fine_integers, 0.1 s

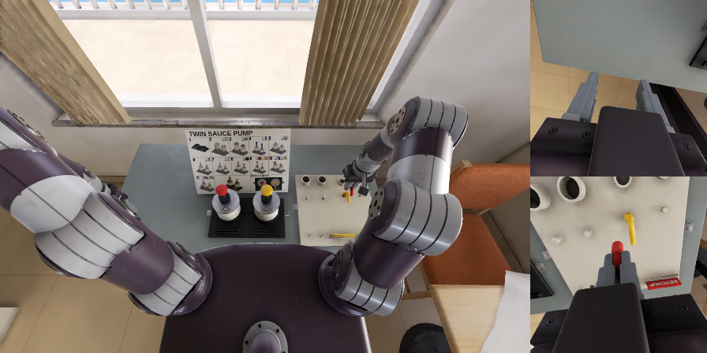R 416 -331 147, 5 -1 -100, -1 -100 1, 10. L 274 466 214, -1 -1 -100, 2 -100 1, 54. Base. Head 0 58. Camera 11 1 869, 53 0 -85, 0 -100 0
41640,-33120,14737,31280,-189,748,999,27412,46612,21441,31312,381,-100,5380,0,0,0,12,10138

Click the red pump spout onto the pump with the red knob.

40639,-27986,17171,31362,-179,608,0,27414,46611,21448,31301,381,-87,5380,-6,-1,1,12,10138
